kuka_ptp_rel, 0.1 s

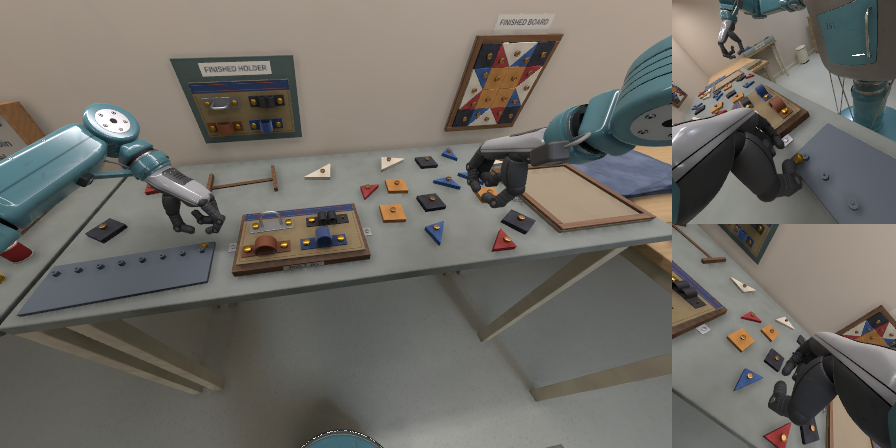R joints 142 78 -107 132 79 -77 55, 473 -309 132, 0 0 -100, 100 0 0, 4, tips 18 33 107, 18 61 108, 6 44 74. L joints 95 35 -72 60 117 -100 -66, 552 214 35, -27 4 -96, 18 98 -1, 11, tips 18 -28 106, 18 -66 108, 6 -44 74. Torso joints 178. Base. Head -9 46. Camera 206 -12 381, 69 -11 -72, -15 -99 0

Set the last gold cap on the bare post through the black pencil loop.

R: GRIP(4.0)
L: GRIP(11.5)
